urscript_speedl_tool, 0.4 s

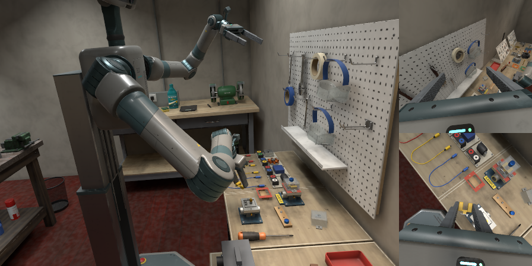R 130 585 1020, 29 92 28, 69 0 -73, 41. L 259 6 1354, 63 46 -63, -71 0 -71, 128. Base. Camera 700, -3 32 95, 100 9 0

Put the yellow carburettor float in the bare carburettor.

speedl(in_tool([-0.036, 0.143, -0.010, -0.52, -0.01, 1.17]), a=5) # right
rq_move(178) # right
speedl(in_tool([-0.001, -0.001, 0.000, 0.00, 0.00, 0.00]), a=5) # left
rq_move(0) # left
set_base([0.000, 0.000, 0.000])
